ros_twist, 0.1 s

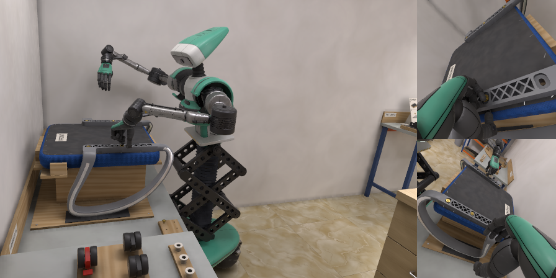R 470 -369 420, -1 0 -100, 16 99 0, 56, tips 15 12 124, 21 82 125, 4 82 125, -13 83 121, -28 84 110. L 449 233 272, 6 0 -100, -33 94 -2, 13, tips 18 -27 107, 17 -67 108, 7 -43 74, -10 -40 66, -22 -39 60. Base. Camera 612 1533 739, -37 -88 -30, -93 35 10

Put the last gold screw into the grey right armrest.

right_twist: {linear: {x: 0.000, y: 0.000, z: 0.000}, angular: {x: 0.00, y: 0.00, z: 0.00}}
right_gripper: {position: 0.056}
right_thumb: {thumb_x: 0.000, thumb_y: 0.000, thumb_z: 0.000}
right_index: {index_x: 0.000, index_y: 0.000, index_z: 0.000}
right_middle: {middle_x: 0.000, middle_y: 0.000, middle_z: 0.000}
right_ring: {ring_x: 0.000, ring_y: 0.000, ring_z: 0.000}
right_little: {little_x: 0.000, little_y: 0.000, little_z: 0.000}
left_twist: {linear: {x: -0.027, y: 0.025, z: 0.100}, angular: {x: 0.00, y: 0.00, z: 0.00}}
left_gripper: {position: 0.013}
left_thumb: {thumb_x: 0.000, thumb_y: 0.000, thumb_z: 0.000}
left_index: {index_x: 0.000, index_y: 0.000, index_z: 0.000}
left_middle: {middle_x: 0.000, middle_y: 0.000, middle_z: 0.000}
left_ring: {ring_x: 0.000, ring_y: 0.000, ring_z: 0.000}
left_little: {little_x: 0.000, little_y: 0.000, little_z: 0.000}
cmd_vel: {linear: {x: 0.000, y: 0.000}, angular: {z: 0.00}}
